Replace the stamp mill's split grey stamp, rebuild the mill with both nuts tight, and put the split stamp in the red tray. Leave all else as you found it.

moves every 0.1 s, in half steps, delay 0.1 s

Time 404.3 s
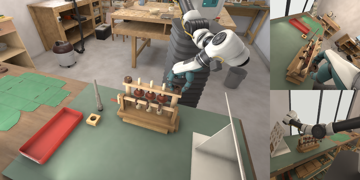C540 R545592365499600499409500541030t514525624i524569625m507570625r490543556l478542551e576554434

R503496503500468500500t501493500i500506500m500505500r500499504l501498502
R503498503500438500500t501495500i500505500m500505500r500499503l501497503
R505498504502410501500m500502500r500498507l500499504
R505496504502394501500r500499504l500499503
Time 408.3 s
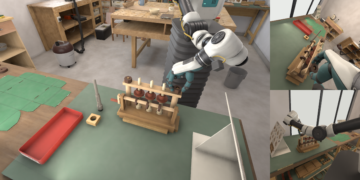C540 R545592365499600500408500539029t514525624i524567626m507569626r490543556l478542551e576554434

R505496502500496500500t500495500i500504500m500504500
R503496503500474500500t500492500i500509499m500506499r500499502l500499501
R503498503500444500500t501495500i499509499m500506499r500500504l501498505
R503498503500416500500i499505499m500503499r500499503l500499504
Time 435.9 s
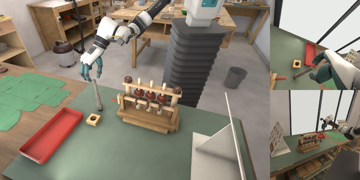C540 R454593385494600494430491429031t515524625i523569625m506569625r490540566l479539560e506566478

R504536500
R504530502t500507500i500496500m500494500
R504518502t500513500i500490500m500488500
Ri500490501m500488500
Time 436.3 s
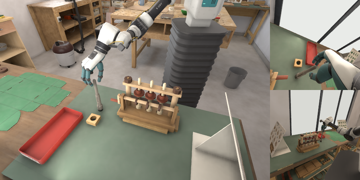C540 R454600384494600494430491429025t515527625i523568625m506566625r490540566l479539560e508568478

Rt500505500i500491500m500495500
Rt500503500i500495500m500497500
Rt500504498i500500499m500498499r500500499l500500499
Rt501508497i500500499m500496498r500500497l500500497
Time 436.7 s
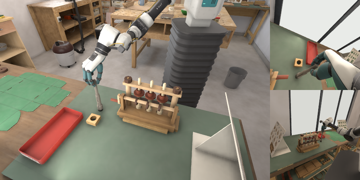C540 R454600384494600494430491429009t515534625i524558626m506558626r490540566l479539560e508568478

Rt501508497i499499499l501500497
Ri499497499m500496498r500500497
Ri499496499r500500497l501501497
Rt499506498r500500497
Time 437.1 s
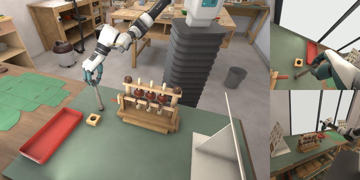C540 R454600384494600494430491429007t516537624i523559625m507558625r490540563l479539557e508568478

Rr500500497
Rr500500497l500500498
hold
hold
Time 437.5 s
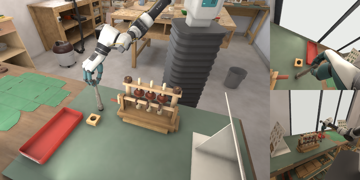C540 R454600384494600494430491429007t515536624i523559625m507558625r491540560l479540554e508568478

R503494503t500507498r499501498l500501498
hold
hold
Ri500498499r500502499l500501499
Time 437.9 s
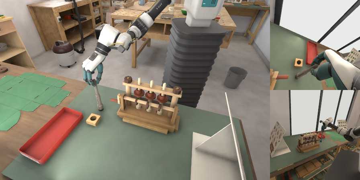C540 R455600384494600494430491429007t515536624i523559625m507558625r490541557l479541552e508568478

hold
R502486501
R502470501
R501450503
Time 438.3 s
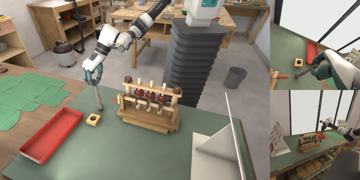C540 R455599384494600494430491429007t515536624i524559625m507558625r490542557l478541551e507567478

R498432504
R491432507t499508498i499497499m499495498r500501499
R478442510t500509498i499496499
R460460517t500510497m499494497
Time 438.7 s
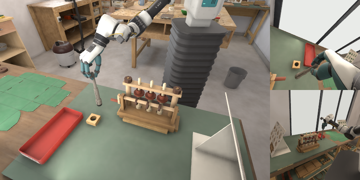C540 R453588385494600494430491429007t515537624i524559625m506558625r490543556l478541551e503563478

R437474525
R425484531i499495499
R424486530t499509497
R437488525
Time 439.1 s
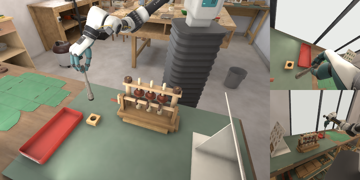C540 R440584390494600494430492429006t515537624i523558625m506557625r490543556l478541551e498556479

R452488520
R475492513
R490492509
hold
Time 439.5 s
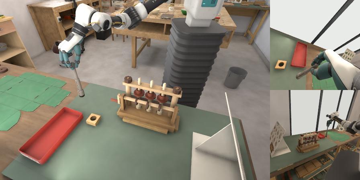C540 R431582393494600494430491429006t515537624i523558625m506557625r490543556l478541551e497553478

hold
R504496502
B501499500
B506492501
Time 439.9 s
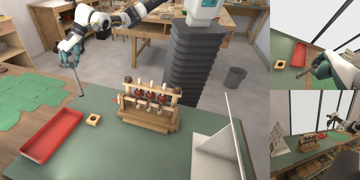C540 R431582393494600494430491429006t515537624i523558625m506557625r490543556l478541551e496553478

B514481503
B523469504
B529462504
B530460504
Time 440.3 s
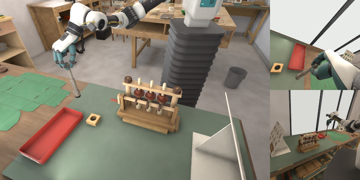C540 R423582385494600493431491429006t515537624i523558625m506557625r490543556l478541551e485553467

B526465504
B518476503
B508490502
hold
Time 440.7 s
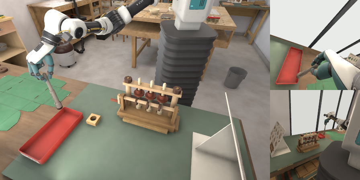C540 R409584371495600494431492428006t515537624i523558625m506557625r490543556l478541551e474553461

hold
hold
hold
hold
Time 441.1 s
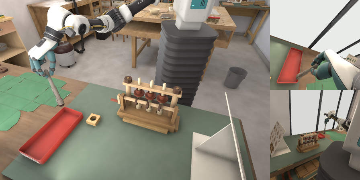C540 R412581374493600493431491428006t515537624i523558625m506557625r490543556l478541551e475553459

hold
Rt498509497m500494498
hold
hold
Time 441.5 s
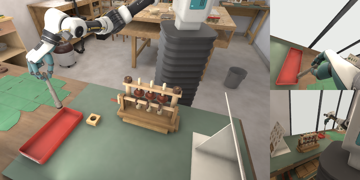C540 R410583372494600494431491428006t515537624i523558625m506557625r490543556l478541551e475553459

hold
R504498495500494500500
R507500488500488500500
R511500479500480500500
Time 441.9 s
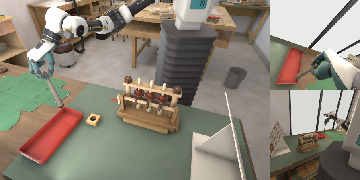C540 R411583372494600493433491426006t514537624i523558625m506558625r490543556l478541551e475553458

R514498473500472500500
R515498470500468500500
R518500469499466502500
R515502470499468502500
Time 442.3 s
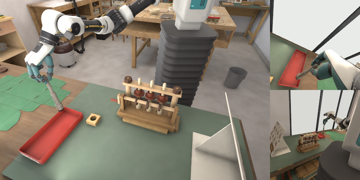C540 R414584365496600493451492413006t514537624i523558625m506558625r490543556l478541551e478551451

R514500473500472500500
R513498480500478500500
R512496488500484500500
R508496497
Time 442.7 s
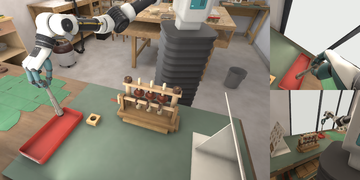C540 R415585360497600492465492407006t514537624i523558625m506558625r490543556l478541551e481546443

hold
hold
hold
hold
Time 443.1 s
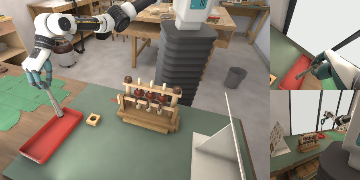C540 R416585360497600492467492406006t514537624i523558625m506558625r490543556l478541551e481545443

hold
hold
R507496505
hold
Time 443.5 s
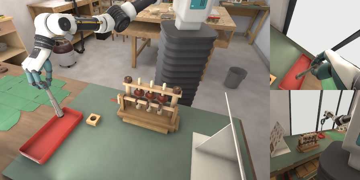C540 R416585360497600492467492406006t514537624i523558625m506558625r490543556l478541551e481545443

hold
hold
R504508506
R503522508
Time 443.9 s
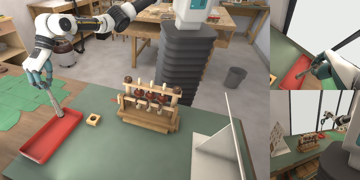C540 R416585360497600492467492406006t514537624i523558625m506558625r490543556l478541551e481546443

R505538509
R503542508497500501500
R504540506
R504528506
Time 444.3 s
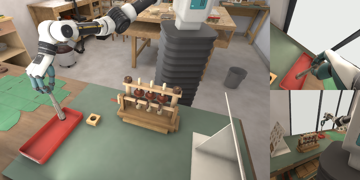C540 R416593360497600492467491406006t514537624i523558625m506558625r490543556l478541551e481548444

R505512504
R505500504
hold
hold
